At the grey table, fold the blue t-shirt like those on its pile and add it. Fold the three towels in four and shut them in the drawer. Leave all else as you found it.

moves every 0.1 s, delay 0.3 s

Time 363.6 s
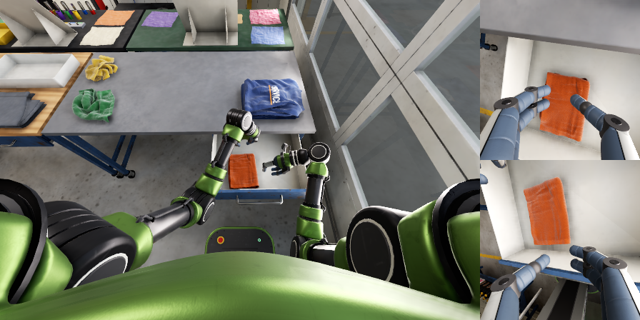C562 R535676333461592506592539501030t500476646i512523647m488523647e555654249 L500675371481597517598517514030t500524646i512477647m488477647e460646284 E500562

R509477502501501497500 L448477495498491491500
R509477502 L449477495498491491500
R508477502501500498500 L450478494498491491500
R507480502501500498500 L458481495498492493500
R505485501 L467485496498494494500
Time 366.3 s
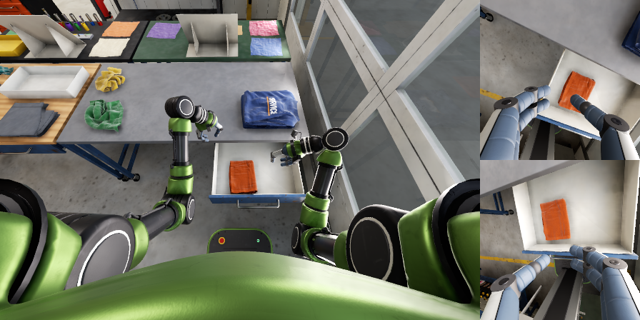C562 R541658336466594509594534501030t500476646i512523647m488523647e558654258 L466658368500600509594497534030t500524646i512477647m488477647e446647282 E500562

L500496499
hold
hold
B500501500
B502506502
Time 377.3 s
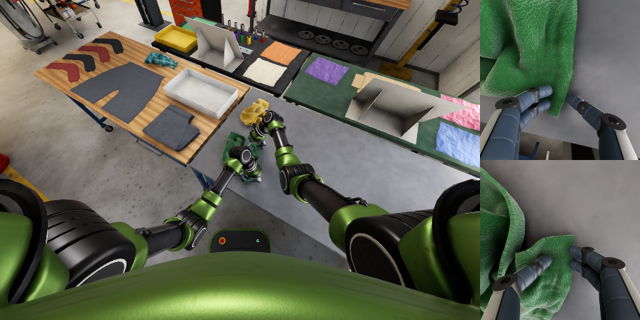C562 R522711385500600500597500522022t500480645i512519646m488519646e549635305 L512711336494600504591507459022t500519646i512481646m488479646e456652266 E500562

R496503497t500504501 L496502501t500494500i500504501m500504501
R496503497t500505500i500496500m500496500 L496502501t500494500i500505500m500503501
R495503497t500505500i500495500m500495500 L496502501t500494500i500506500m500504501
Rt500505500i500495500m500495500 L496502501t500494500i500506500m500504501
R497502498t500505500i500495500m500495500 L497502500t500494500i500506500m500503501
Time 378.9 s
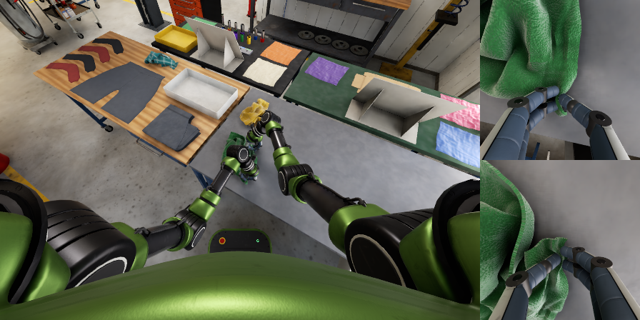C562 R519711384500600500597500522000t500493645i512509647m488509647e547635305 L510711337494600504591507459000t500506646i512490648m488493646e455652267 E500562

R501500498 L500500498499500499500
R502496497 L500496498
R504490497500501500500 L501490498498500498500
R506482497 L502482497498500497500
R507476497500502500500 L503476497498500497500
R507474497500502500500 L504474496498501497500
R506475497 L504476497498501497500
R505480498500502500500 L503480497498500497500
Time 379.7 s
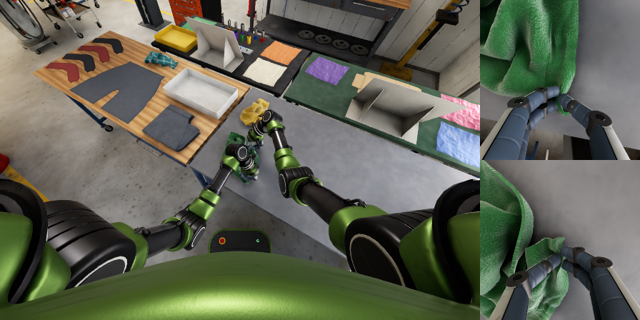C562 R521706383500600500598500521000t500493645i512509647m488508647e548637302 L510706336497600502591504459000t500505646i512491647m488493646e455652266 E500562

R504486498 L501486498499500498500
hold
L500497499
hold
hold
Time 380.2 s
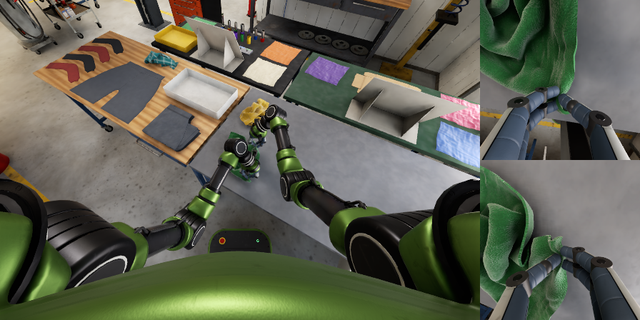C562 R523699383500600500598500519000t500493645i512509647m488508647e549638300 L511698335500600500591500459000t500505646i512491647m488493646e455652267 E500562

hold
hold
L500500499
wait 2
R502492500500503500500 L498493500502501499500
R505484500500507500500 L495485502504502498500
R509473500500513499500 L491474504506503497500
R512465500500517499500 L489466505508504497500
R514460501500520499500 L487461506510504496500
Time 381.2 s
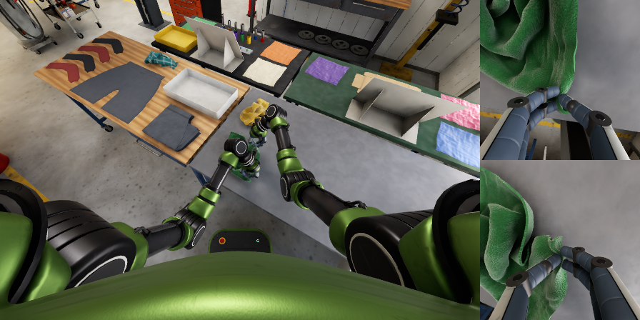C562 R523697383500600500598500517000t500493645i512509647m488508647e550638300 L511697336501600501591500458000t500505646i512491647m488493646e455652266 E500562

R514459500500521500500 L486459507511505496500
R512460499500521500500 L483460509511504496500
R510461496500521500500 L480462511510503496500
R507463492500520500500 L476464512510502495500
R505465488500520500500 L473465514510501495500
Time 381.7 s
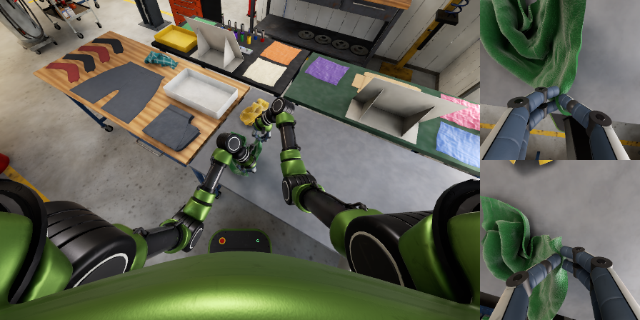C562 R528683384500600500600500491000t500493645i512509647m488508647e552641297 L507683339507599513588500453000t500505646i512491647m488493646e452652264 E500562

R503466486500521500500 L471466514510500495500
R503466486500521500500 L471467515510500495500
R502466486500521500500 L471467516511500495500
R501466486500521500500 L472467517511500495500
R498466484500520500500 L473467518512500496500
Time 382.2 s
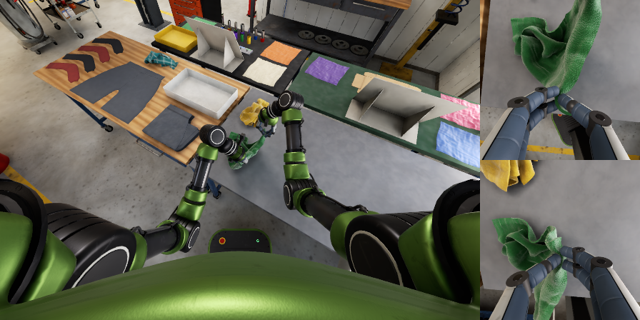C562 R531667380500600500592500462000t500493645i512509647m488508647e552643292 L496668345514595528587501451000t500505645i512491647m488493646e450653264 E500562

R495466483500520500500 L474466520512499496500
R492466482500520500500 L475466522513499496500
R490466482500520500500 L476467523513499496500
R490466482500519500500 L477467524514499497500
R490467482500518500500 L478468523513498497500
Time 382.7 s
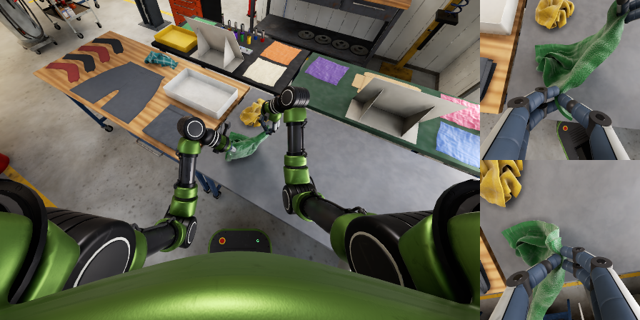C562 R531653374500600500577500436000t500493645i512509647m488508647e551644290 L485654353521588543588503452000t500505645i512491647m488493646e447652267 E500562

R491471484500516500500 L481472519512498497500
R493478487499513500500 L485478515509499498500
R496486492 L491486508506500499500
hold
R500497498500501499500
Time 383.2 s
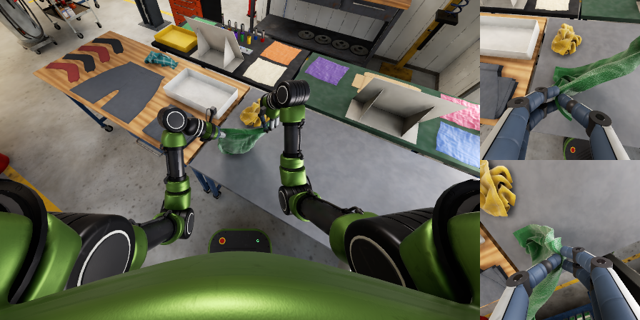C562 R527640367500600501557500418000t500493645i512509647m488508647e548643291 L476640363524577559589507455000t500505645i512491647m488493646e445651272 E500562

hold
hold
hold
hold
R500498499 L500498499
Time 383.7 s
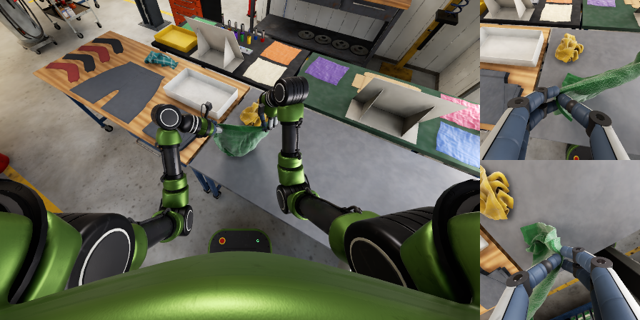C562 R526637366501600500553499415000t500493645i512509647m488508647e547643292 L474638365524575561589508455000t500504645i512491647m488493646e445651273 E500562

R500493499e500493501 L500493499e500493500
R500486499e500486500 L500486499e500486500
R500478499e501478500 L500478499e500478500
R500472499e500474502 L500472499e500474502
R501467499e500471504 L500467499e500472504
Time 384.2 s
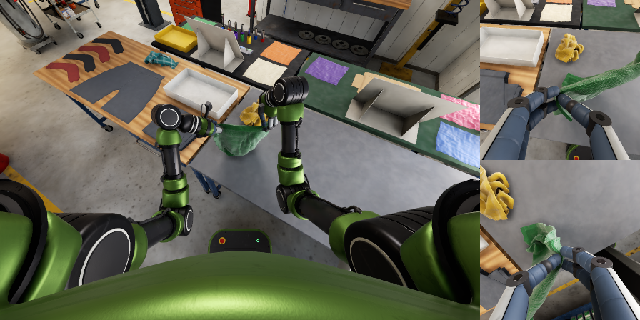C562 R526637366501600500553499415000t500493645i512509647m488508647e547642292 L474638365524575561589508455000t500504645i512491647m488493646e445650273 E500562

R501467499e500471504 L500467499e500472504
R501470499e500472502 L500469499e500472502
R500472499e500473501 L500472499e500473500
R500473498e500473500 L500473498e500473500
R500473498e500473500 L500473498e500473500
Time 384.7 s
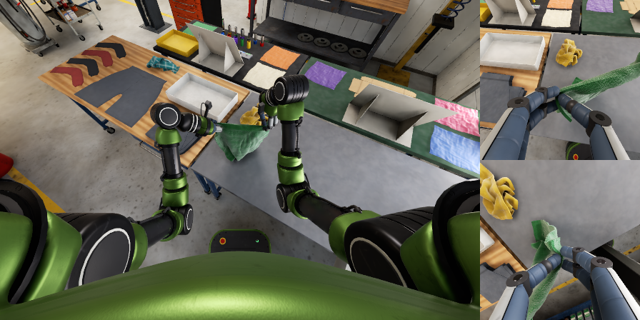C562 R526636366501600500553499415000t500493645i512509647m488508647e547641293 L474636365524575562589509455000t500504645i512491647m488493646e445649274 E500562

R500473498e501473500 L500473498e500473500
R500472499e500473501 L500472499e500473501
R500473499e500473501 L500473499e500473500
R500472499e500473501 L500473499e500473500
R501473499e501473500 L500473499e500473500
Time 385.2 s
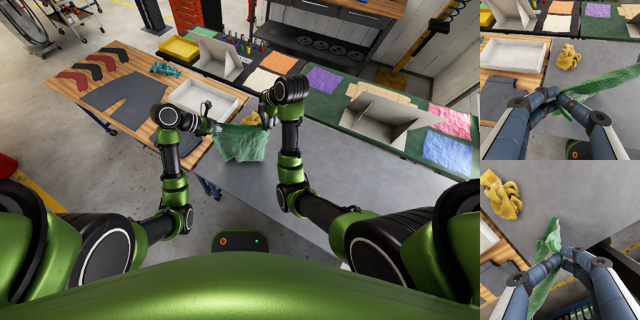C562 R526636366501600500553499415000t500493645i512509647m488508647e547641293 L474636365524575561589508455000t500504645i512491647m488493646e445649274 E500562

R501473499e501473500 L500473498e500473499
R501477499e501474498 L500476498e500474497
R500482498e501479497 L500482498e500478496
L500490499
hold
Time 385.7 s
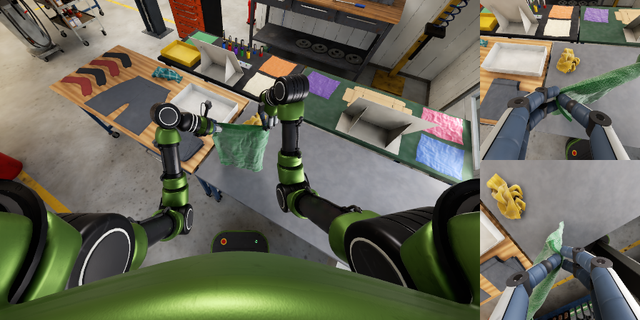C562 R526636366501600500553499415000t500493645i512509647m488508647e547641292 L474637365524575561589508455000t500504645i512491647m488493646e445649274 E500562

hold
hold
hold
hold
hold
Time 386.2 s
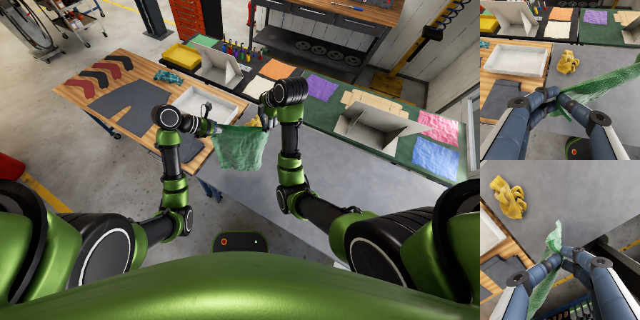C562 R526638366501600500553499415000t500493645i512509647m488508647e547643292 L474638365524575561589508455000t500504645i512491647m488493646e445651273 E500562

hold
hold
hold
hold
hold
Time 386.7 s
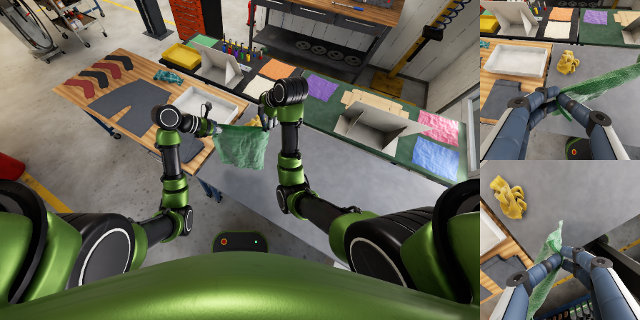C562 R526637366501600500553499415000t500493645i512509647m488508647e547643292 L474638365524575561589508455000t500504645i512491647m488493646e445651273 E500562

hold
hold
hold
hold
hold
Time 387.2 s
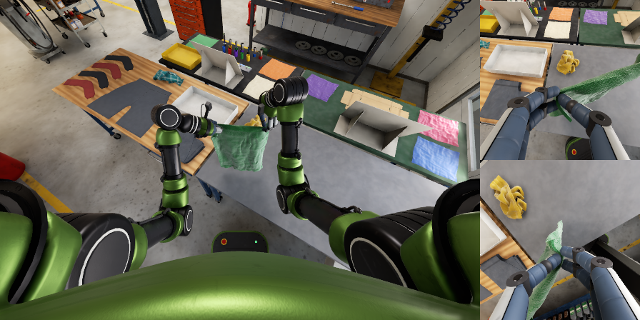C562 R526638366501600500553499415000t500493645i512509647m488508647e547643291 L474638365524575561589508455000t500504645i512491647m488493646e445651273 E500562

B499499497
B497496489
B495491475
B493487461
B490483449
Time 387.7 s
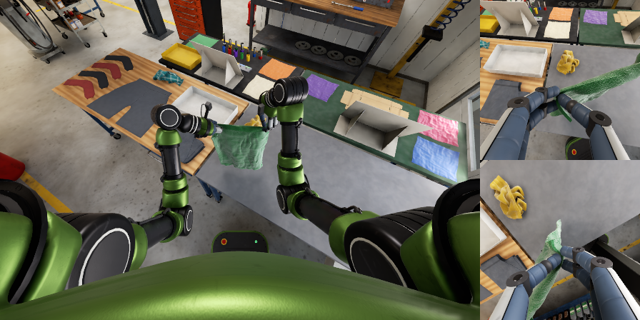C562 R526638366501600500553499415000t500493645i512509647m488508647e548643291 L474638365524575561589508455000t500504645i512491647m488493646e446651273 E500562

B488479440
B486476432
B485475427
B484475425
B485476427
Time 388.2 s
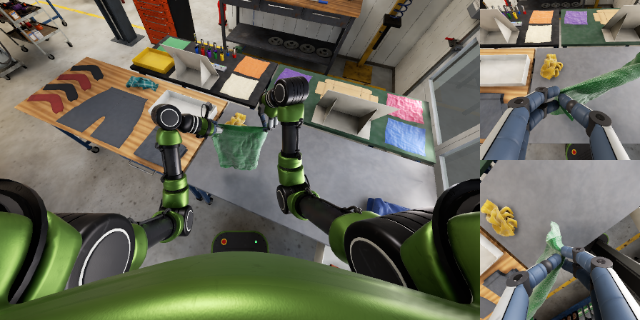C562 R527638365501600500553499415000t500493645i512509647m488508647e551643289 L474638365524575561589508455000t500504645i512491647m488493646e448651273 E500562

B486477430
B487479436
B488482445
B491485456
B494489468
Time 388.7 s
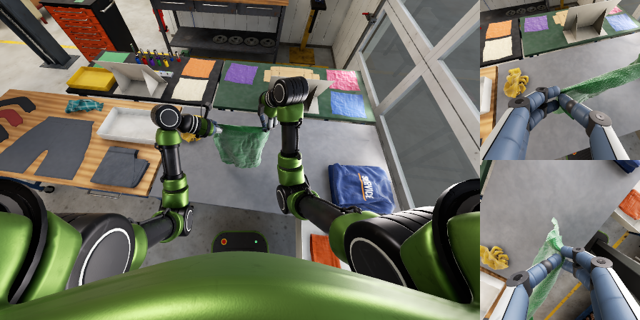C562 R526637366501600500553499415000t500494645i512509647m488508647e549643290 L474638365524575561589509455000t500504645i512492647m488493646e446651274 E500562

B497494482
hold
R496499500 L496500500500500499500
hold
hold
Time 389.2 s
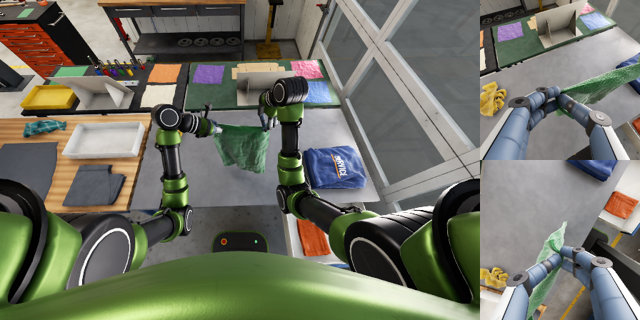C562 R525637366500600500553500415000t500494645i512509647m488508647e545643292 L473638366524575562589509455000t500504645i512492647m488493646e443651274 E500562

L502498497
hold
hold
hold
hold
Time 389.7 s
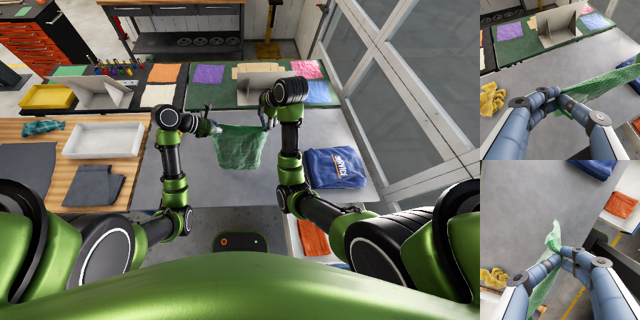C562 R526637366501600500553499415000t500494645i512509647m488508647e547643291 L474638365524575561589508455000t500504645i512492647m488493646e445651273 E500562

hold
hold
hold
hold
hold
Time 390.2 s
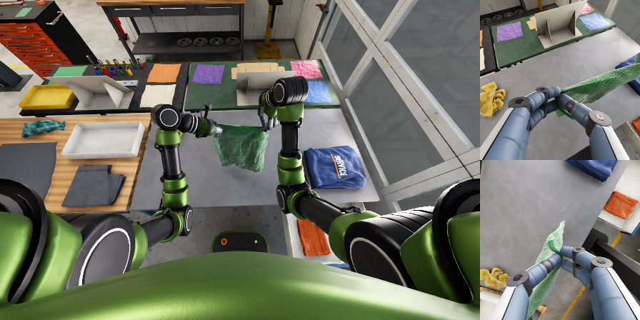C562 R526637366501600500553499415000t500494645i512509647m488508647e547643292 L474638365524575561589508455000t500504645i512492647m488493646e445651273 E500562

hold
hold
hold
hold
hold
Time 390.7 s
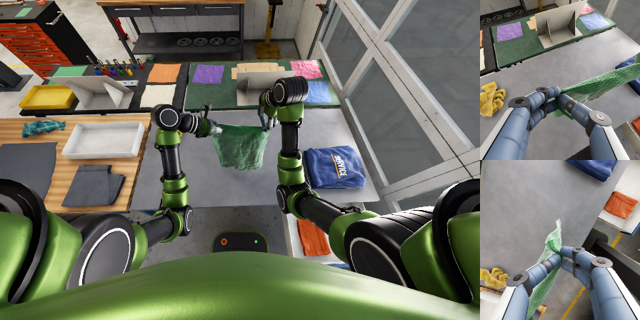C562 R526637366501600500553499415000t500494645i512509647m488508647e547643292 L474638365524575561589508455000t500504645i512492647m488493646e445651273 E500562

hold
hold
hold
hold
hold
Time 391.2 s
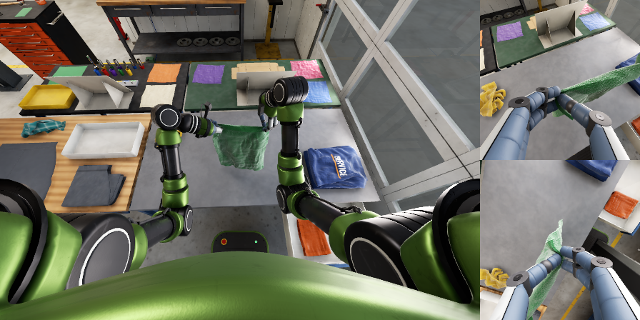C562 R526637366501600500553499415000t500494645i512509647m488508647e547643292 L474638365524575561589508455000t500504645i512492647m488493646e445651273 E500562

hold
hold
hold
hold
hold
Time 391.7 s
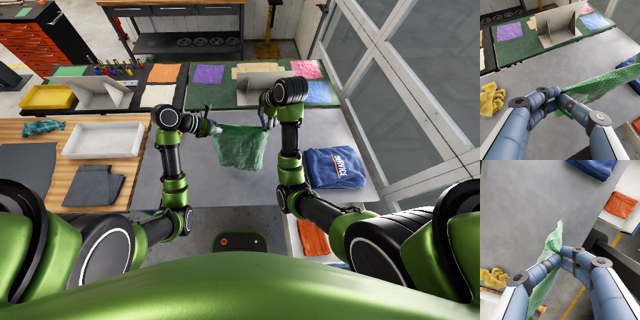C562 R526637366501600500553499415000t500494645i512509647m488508647e547643292 L474638365524575561589508455000t500504645i512492647m488493646e445651273 E500562

hold
hold
hold
hold
hold
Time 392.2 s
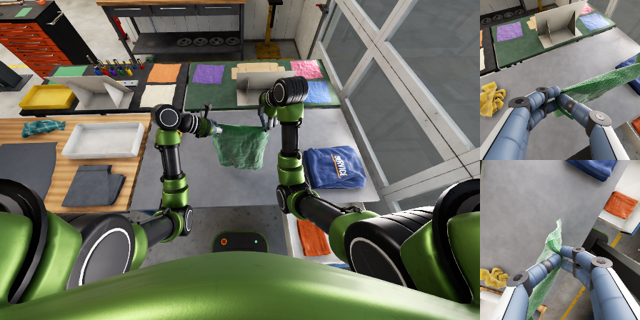C562 R526637366501600500553499415000t500494645i512509647m488508647e547643292 L474638365524575561589508455000t500504645i512492647m488493646e445651273 E500562

hold
hold
hold
hold
hold
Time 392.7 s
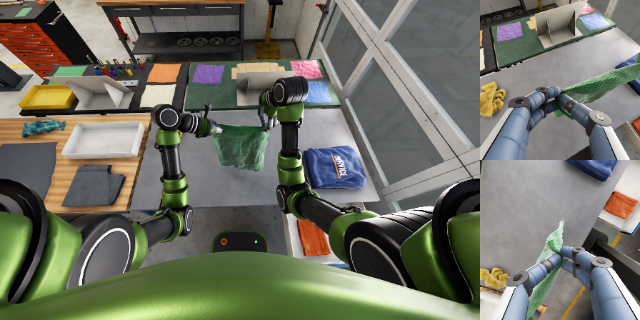C562 R526637366501600500553499415000t500494645i512509647m488508647e547643292 L474638365524575561589508455000t500504645i512492647m488493646e445651273 E500562

hold
hold
hold
hold
hold
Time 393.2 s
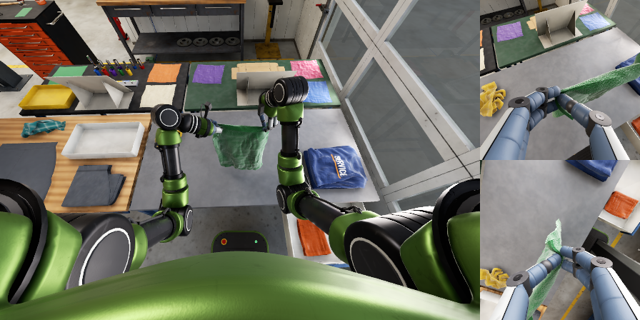C562 R526637366501600500553499415000t500494645i512509647m488508647e547643292 L474638365524575561589508455000t500504645i512492647m488493646e445651273 E500562

hold
hold
hold
hold
R500505500 L499505499501500501500
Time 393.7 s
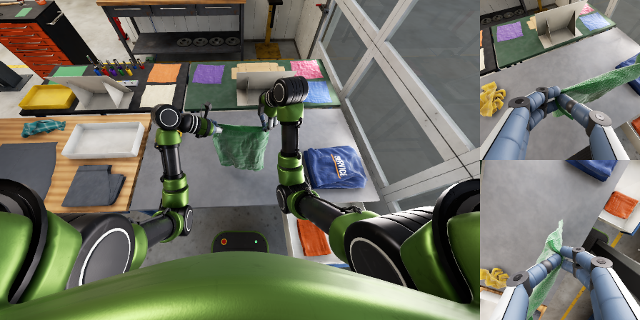C562 R526637366501600500553499415000t500494645i512509647m488508647e547643292 L474638365524575561589508455000t500504645i512492647m488493646e445651273 E500562

R500512501 L498511499503500502500
R499521502 L497521499504499504500
R498527505 L496527500506499505500
R498529509500500501500 L496529505506500507500
R499527516 L496527512506502509500
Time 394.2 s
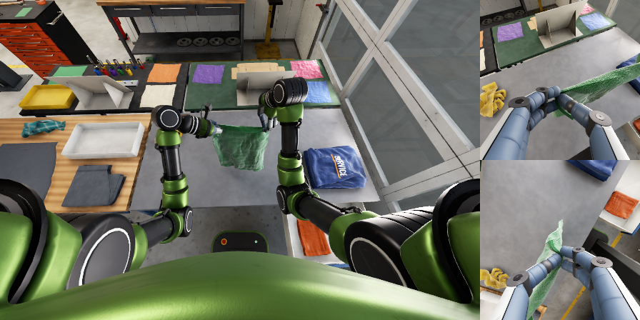C562 R526640366501600500553499415000t500494645i512509647m488508647e547644290 L473640365523574563589510455000t500504645i512492647m488493646e445651270 E500562

R499523522 L498523520506505511500
R499520527501500500500 L499519526505507512500
R499517530 L499517529505508513500
R500516530 L499516530505508513500
R500516529 L499517528503509513500
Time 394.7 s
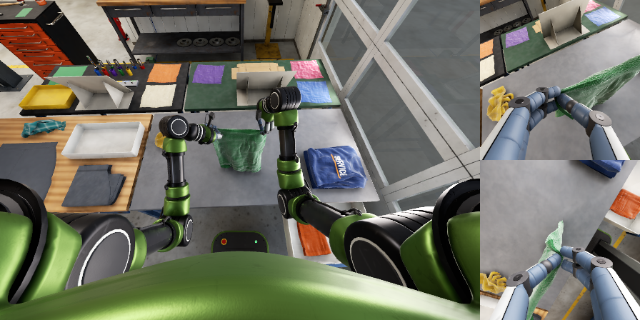C562 R525651373500600499553499415000t500494645i512509647m488508647e548644290 L472651371517571568586524454000t500504645i512492647m488493646e446652268 E500562

R500518527 L500518527502509512500
R500520526501501500500 L500520525500509512500
R499523524 L500522524498509511500
R499524523 L499523524497509511500
R499525523501501500500 L499524523496509511500
